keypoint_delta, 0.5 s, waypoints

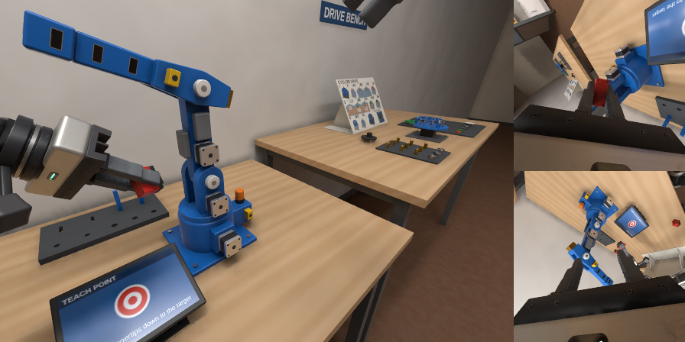R 124 -64 320, -57 76 31, -1 37 -93, 62. L -169 162 307, 63 57 53, -75 61 24, 19. Base. Head -10 25. Camera 436, 0 42 91, 100 0 0

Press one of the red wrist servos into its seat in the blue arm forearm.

R500500500 L492497512544413523509411529 B500500500
